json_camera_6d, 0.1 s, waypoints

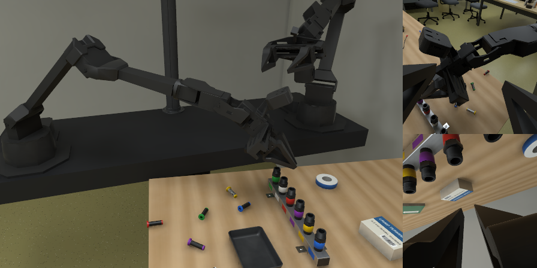R 199 62 691, 76 64 5, 28 -40 87, 12. L 177 -151 742, -58 64 -49, -74 -17 65, 66. Camera 1280, -1 -91 -42
{"right": {"position": [0.199, 0.062, 0.691], "rotation": [-0.579, 0.654, 0.487, 0.283, -0.399, 0.872], "gripper": 0.012}, "left": {"position": [0.177, -0.151, 0.742], "rotation": [-0.339, -0.747, -0.571, -0.737, -0.166, 0.655], "gripper": 0.066}}

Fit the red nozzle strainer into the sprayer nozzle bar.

{"right": {"position": [0.187, 0.069, 0.698], "rotation": [-0.590, 0.584, 0.557, 0.328, -0.457, 0.827], "gripper": 0.023}, "left": {"position": [0.178, -0.151, 0.742], "rotation": [-0.339, -0.746, -0.573, -0.739, -0.166, 0.653], "gripper": 0.066}}
